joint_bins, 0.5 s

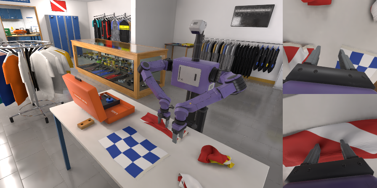R joints 95 14 51 105 -78 -61 107, 383 -30 14, 0 0 -100, 1 100 0, 66. L joints 106 34 49 88 -54 -70 -27, 547 207 101, 0 0 -100, 100 -1 0, 60. Torso joints 825. Base. Camera 1297 604 776, -65 -64 -41, -71 71 2

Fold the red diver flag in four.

128 128 128 127 128 128 128 157 128 128 128 128 128 128 128 162 128 128 128 128
